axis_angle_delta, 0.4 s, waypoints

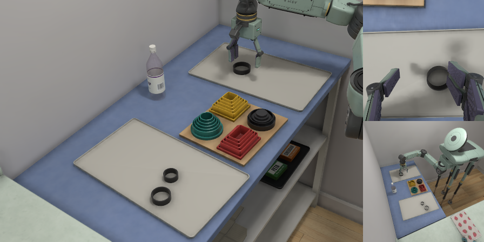R 693 -215 81, -1 1 -100, 100 -2 -1, 81. Base. Camera 49 944 883, 49 -61 -62, -81 -59 -6

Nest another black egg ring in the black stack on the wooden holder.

position: 3.7 -4.2 -1.1; rotation: -0.76 -0.64 0.10 0.8
base: 0.0 0.0 0.0
